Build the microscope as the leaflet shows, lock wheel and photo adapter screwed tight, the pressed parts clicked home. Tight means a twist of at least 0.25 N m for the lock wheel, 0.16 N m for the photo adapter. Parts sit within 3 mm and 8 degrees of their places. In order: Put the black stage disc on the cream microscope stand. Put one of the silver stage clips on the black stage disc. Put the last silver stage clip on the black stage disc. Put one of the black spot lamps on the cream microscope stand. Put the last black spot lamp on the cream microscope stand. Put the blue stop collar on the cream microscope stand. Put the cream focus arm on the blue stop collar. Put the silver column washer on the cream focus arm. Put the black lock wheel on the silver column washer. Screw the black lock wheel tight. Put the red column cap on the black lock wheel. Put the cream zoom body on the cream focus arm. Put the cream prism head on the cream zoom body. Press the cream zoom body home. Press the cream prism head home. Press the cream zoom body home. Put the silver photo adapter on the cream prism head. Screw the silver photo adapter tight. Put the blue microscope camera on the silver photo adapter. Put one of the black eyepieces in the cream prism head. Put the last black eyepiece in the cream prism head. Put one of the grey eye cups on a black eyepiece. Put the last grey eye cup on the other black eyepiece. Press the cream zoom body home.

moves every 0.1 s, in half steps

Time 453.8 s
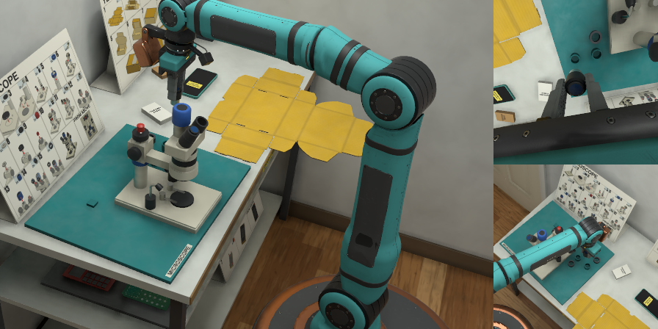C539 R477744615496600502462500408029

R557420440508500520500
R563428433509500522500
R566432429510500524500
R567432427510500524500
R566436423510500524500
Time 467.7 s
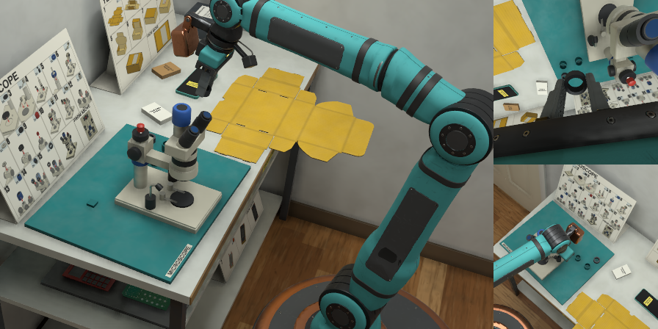C539 R495726594476597506462496408031

R531442413508498520500
R512462396507498517500
R498480387503500514500
R487492382503500512500
R483498382502500510500
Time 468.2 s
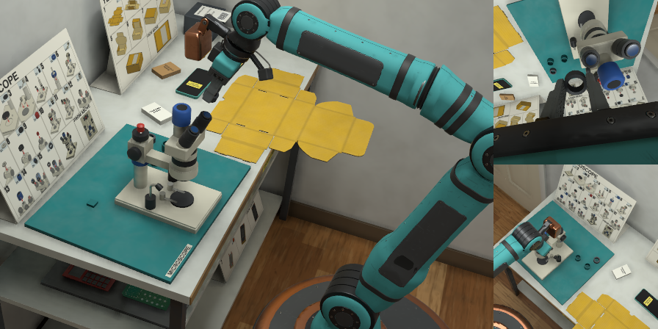C539 R497718573465593511463497407031

R484498386501498508500
R484502395501498508500
R482510417
R481522441
R481532469499500503500
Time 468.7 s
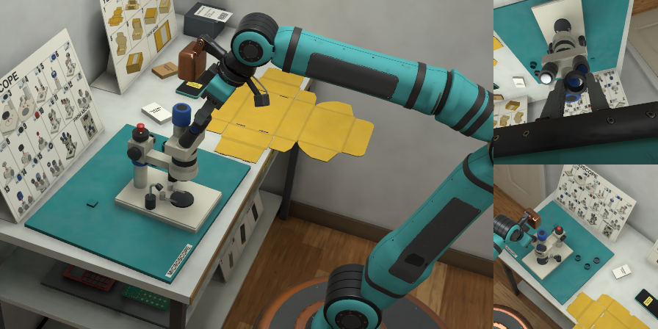C539 R494720554460591512464497407031

R485532489
R491522499
hold
hold
hold
